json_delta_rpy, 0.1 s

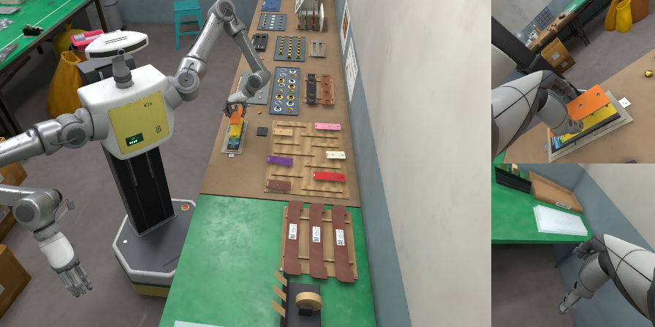R 518 -428 190, 0 0 -100, 100 0 0, 104, tips 9 -10 133, 25 112 135, 7 113 135, -11 113 131. L 75 491 102, 0 0 -100, 71 70 0, 45, tips 14 -19 134, 26 -81 135, 6 -81 135, -12 -47 60. Base. Camera 1272 -376 1139, -58 45 -68, 62 78 -2

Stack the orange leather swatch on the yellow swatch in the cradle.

{"left": {"position": {"x": -0.1, "y": 0.2, "z": -2.5}, "grip": 0.29}}
